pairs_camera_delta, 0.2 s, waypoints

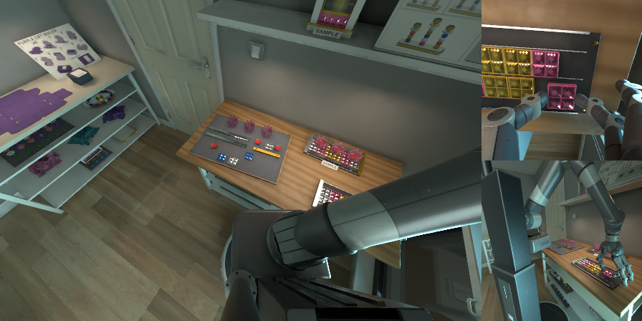R 625 275 732, 0 53 85, 88 40 -24, 42, tips 0 -34 176, 30 95 176, 0 31 178, -30 95 176. Camera 824, 0 -53 -85

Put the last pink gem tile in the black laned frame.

position x=-1 y=+2 z=+4 rotation rx=+0.0 ry=+0.0 rz=+0.0 grip=-15 thumb thumb_x=+0 thumb_y=+12 thumb_z=-3 index index_x=+0 index_y=+0 index_z=+0 middle middle_x=+0 middle_y=-17 middle_z=-4 ring ring_x=+0 ring_y=+0 ring_z=+0
